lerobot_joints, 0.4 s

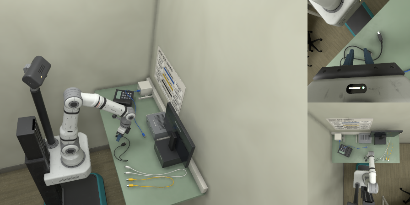R joints 0 4 122 -4 71 -142, 379 -14 89, -31 -7 -95, 54 80 -24, 30. Torso joints 427. Base. Camera 187 -1031 1458, 27 66 -70, 96 -28 10
{"j1.pos": -0.4, "j2.pos": 4.5, "j3.pos": 122.4, "j4.pos": -4.3, "j5.pos": 71.2, "j6.pos": -141.9, "grip.pos": 27, "t1.pos": 427.3, "forward.pos": 0.0, "left.pos": 0.0, "turn_left.pos": 0.0}

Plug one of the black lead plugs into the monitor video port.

{"j1.pos": -17.0, "j2.pos": 12.7, "j3.pos": 116.2, "j4.pos": -10.1, "j5.pos": 78.9, "j6.pos": -133.8, "grip.pos": 27, "t1.pos": 427.2, "forward.pos": 0.1, "left.pos": 0.0, "turn_left.pos": 0.0}
